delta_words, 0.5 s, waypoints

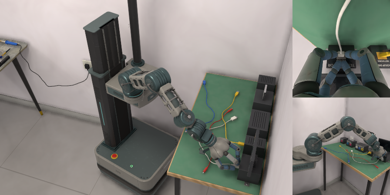R 347 1337 992, 71 65 -26, 68 -53 51, 20, tips 0 -28 157, 29 0 157, 0 11 151, -10 0 151. Camera 1401, -4 67 74, 100 6 0

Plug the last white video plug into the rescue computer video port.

R left 7 up 31 away 53 ccw 8 tipleft 1 open 18t500500500i499500501m500518506r481500506
